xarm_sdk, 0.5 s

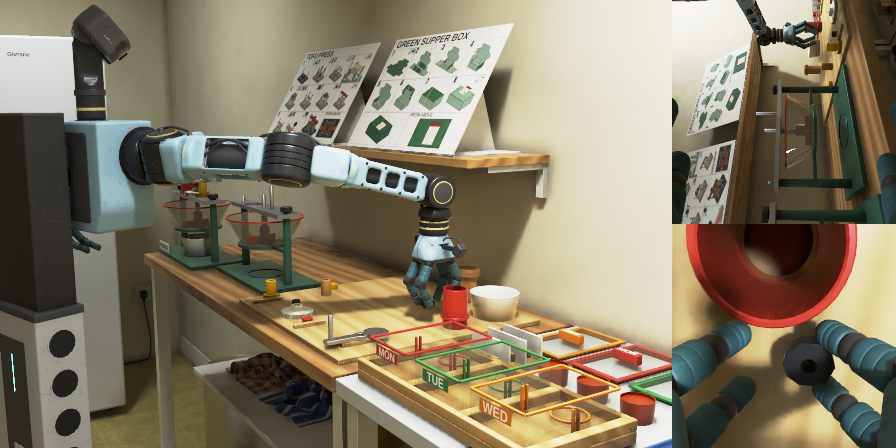R 400 -655 55, 0 0 -100, -96 29 0, 34, tips 19 -25 131, 19 25 131, -19 25 131, -19 -25 131. L 164 235 155, 21 -98 3, 3 -3 -100, 112, tips 19 66 131, 19 -66 131, -19 -66 131, -19 66 131. Base. Camera -824 -1454 448, 75 65 -16, 65 -76 -1
right.set_servo_cartesian([400.4, -654.8, 55.1, -180.0, 0.1, -107.1])
right.set_gripper_position(258)
right.move_thumb(18.6, -25.3, 130.9)
right.move_index(18.6, 24.8, 131.3)
right.move_middle(-18.6, 24.9, 131.0)
right.move_ring(-18.6, -25.4, 131.1)
left.set_servo_cartesian([163.7, 234.8, 155.1, -88.1, 1.4, -167.7])
left.set_gripper_position(850)
left.move_thumb(18.6, 66.1, 131.0)
left.move_index(18.6, -66.1, 131.1)
left.move_middle(-18.6, -66.1, 131.1)
left.move_ring(-18.6, 66.1, 131.0)
base.move(0.0, 0.0, 0.0)

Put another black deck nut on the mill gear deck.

right.set_servo_cartesian([398.8, -653.8, 56.1, -180.0, 0.2, -104.4])
right.set_gripper_position(189)
right.move_thumb(18.6, -20.3, 130.9)
right.move_index(18.6, 19.9, 131.3)
right.move_middle(-18.6, 20.0, 131.0)
right.move_ring(-18.6, -20.4, 131.2)
left.set_servo_cartesian([164.0, 234.8, 155.1, -88.2, 1.4, -167.7])
base.move(0.1, 0.0, 0.0)
